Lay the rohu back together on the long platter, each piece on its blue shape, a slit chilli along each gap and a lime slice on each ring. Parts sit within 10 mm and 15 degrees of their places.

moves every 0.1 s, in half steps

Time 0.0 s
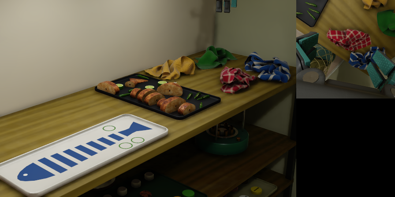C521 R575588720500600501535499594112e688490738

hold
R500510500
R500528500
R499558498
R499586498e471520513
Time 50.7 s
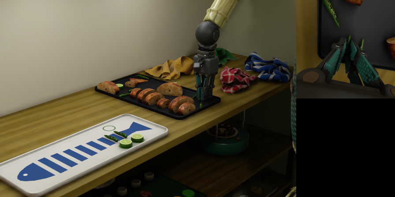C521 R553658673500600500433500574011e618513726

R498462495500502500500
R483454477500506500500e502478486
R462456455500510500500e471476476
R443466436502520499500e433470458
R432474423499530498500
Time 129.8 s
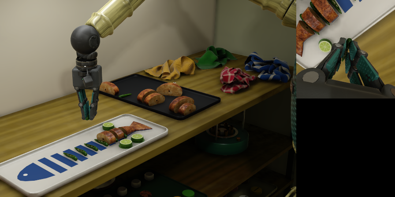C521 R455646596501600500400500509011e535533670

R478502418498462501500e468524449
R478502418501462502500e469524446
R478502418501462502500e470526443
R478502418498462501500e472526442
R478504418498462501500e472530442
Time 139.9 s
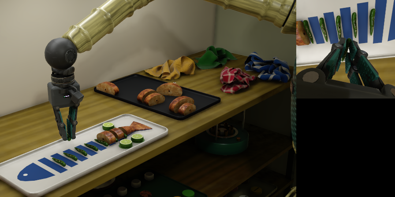C521 R443648563501600501411501455011e522547643

R467504397498462501500e478540411
R472508408498464501500e481544419
R475512421499466503500e485540428
R482512445499472503500e490532448
R489512466501478502500
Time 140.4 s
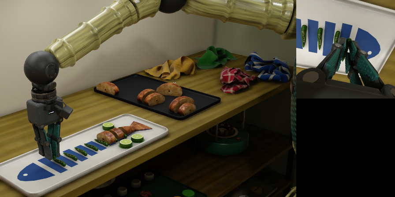C521 R435650539501600500430500429011e517558622

R493506484
hold
R501500502498500501500
R503500501
R500502500
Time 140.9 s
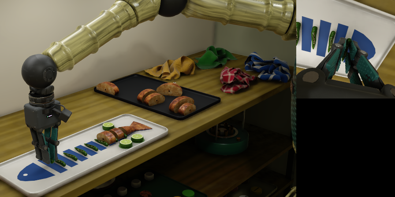C521 R435651537500600500434500425011e516560620

R500512500
R500524500
R500526500
R498520501
R500510500
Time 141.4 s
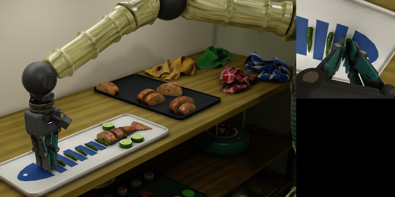C521 R434656537500600500434500425011e516562619

R502504499500498500511
R500502500
hold
hold
R502496499
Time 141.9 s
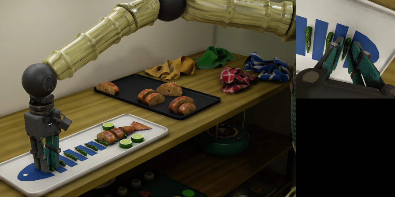C521 R434657537500600500434500425022e516563619

R502480499
R502464504500502500500
R513458525500506500500e507468534
R526462552500510500500e509462564
R536470576500518500500e516452585
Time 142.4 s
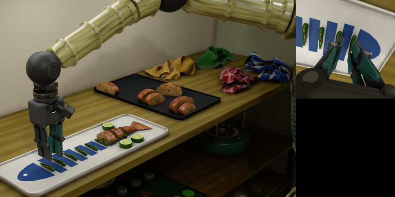C521 R437649543500600500431500427022e518556626

R544476588500528500509e522448593
R546484593500532500500e527448595
R548488597501534497500e530454592
R547490595501534497500e533460588
R548492597499534498500e537460587
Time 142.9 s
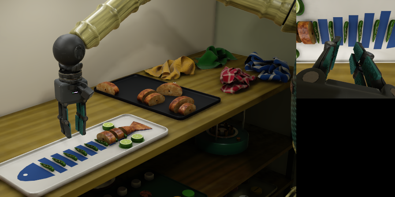C521 R449645568499600500413499450031e525542652

R548492597499534498500e541460582
R548494597501534497500e542468580
R547494595501534497500e546470578
R547496595501534497500e549468575
R547496595502534499500e550472572
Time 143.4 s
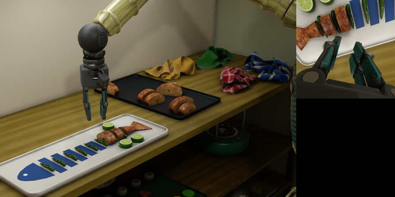C521 R463643595500600500402500481031e538532674

R547496595502534499500e552476571
R548498597499534498500e556478571
R547498595499534498500e559478568
R546498593502534499500e559482563
R546498593502534499500e559486563
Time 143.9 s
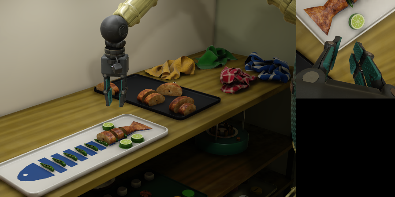C521 R476642621499600500401499513031e554526693

R547500595501534497500e564488563
R547500595501532497500e564490559
R547502595502532499500e567492557
R544500594500534500500e569494557
R546502593500534500500e570500554
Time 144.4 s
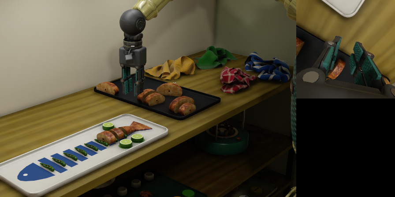C521 R489643648499600499410500544031e572524711

R545504590502534499500e569502550
R539506581502532499500
R532504567501530497500
R523504547501522497500
R513504529502514499500
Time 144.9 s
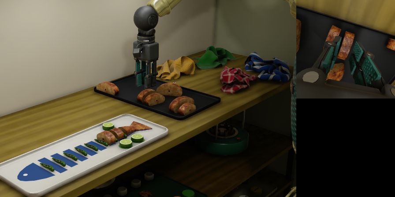C521 R499644668500600499426500567031e588525721

R504504514
hold
hold
hold
hold
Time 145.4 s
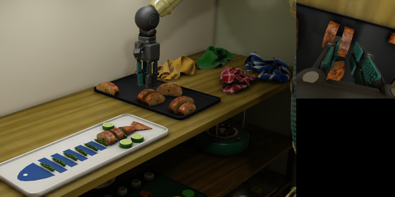C521 R499645670500600500428500569031e589525722

R505510502e504510509
R509522505500498500500
R507526506
R503524501
R501518497
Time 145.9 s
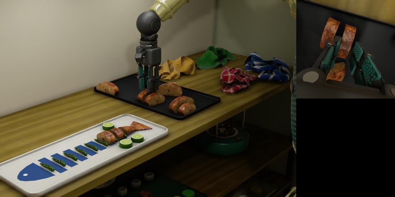C521 R501650671500600500427500569031e588527723

R499512498
R500506500
R500504500
hold
R501500497500500500489
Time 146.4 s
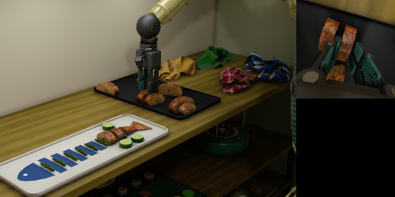C521 R500652671500600500427500569031e587528723

hold
R500498500
hold
R500490500
R501476497
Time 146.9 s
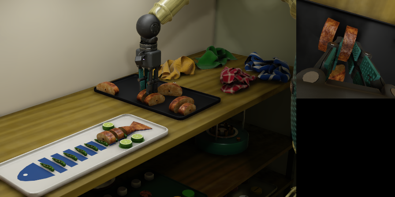C521 R500651671500600500427500569023e587528723

R501462497
R501450497e522488505
R494454481500502500500
R479470453500508500500
R466484423502516499500
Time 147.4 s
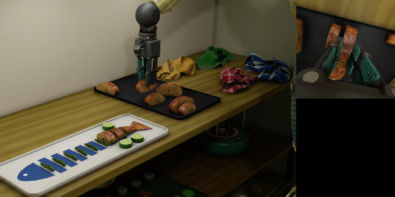C521 R499641666500600500429500571023e588523720

R460490406500526500500e431474439
R458492403500534500500e428476434
R460496406500538500500e430478428
R458496403498540501500e432478423
R458496401498538501500e435480419
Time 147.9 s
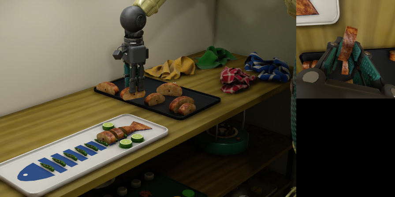C521 R487639640500600500455500589023e568515700

R460496402500538500500e436482417
R458498403500538500500e440486415
R458500401498538501500e444490414
R458502403498538501500e447492412
R459500404501538502500e451494410
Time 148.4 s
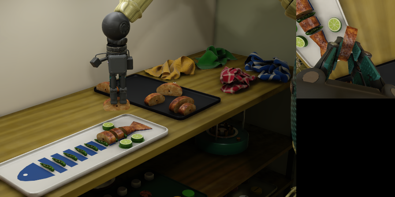C521 R476639613501600500490500599023e551512676

R458500403501538502500e455498409
R460502402500536500500e456502408
R458502403498536501500e461504408
R459502404499538503500e463508409
R459504404501538502500e465514408
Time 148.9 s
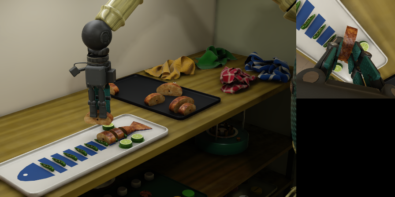C521 R464640586500600500526500597023e540513650

R458506403500538500500
R458508403498538501500
R462508412498538501500
R469510426501536502500e480524426
R477514444501530502500e486522445
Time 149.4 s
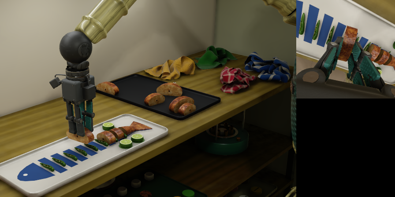C521 R454643561500600500559499581023e532519625

R486514465498520501500e492514462
R494510481498510501500e495508478
Re497504493
hold
R500500500
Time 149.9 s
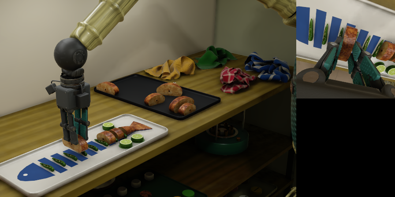C521 R451645556500600500566500575023e530521619

hold
R501506502
R500520504
R500526504
R499522503
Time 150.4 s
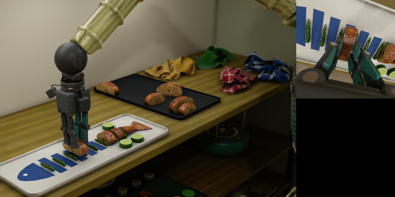C521 R451649556500600500566500575023e529523619

R500514500
R500508500
R500504500500500500511
hold
hold
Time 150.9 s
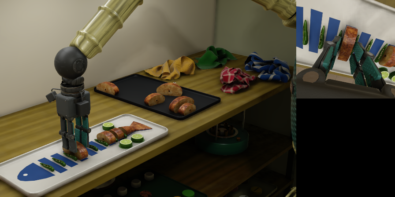C521 R451651556500600500566500575035e529524619

hold
R500488500
R500468500e508484507
R504460518e512476523
R506468552e515472544
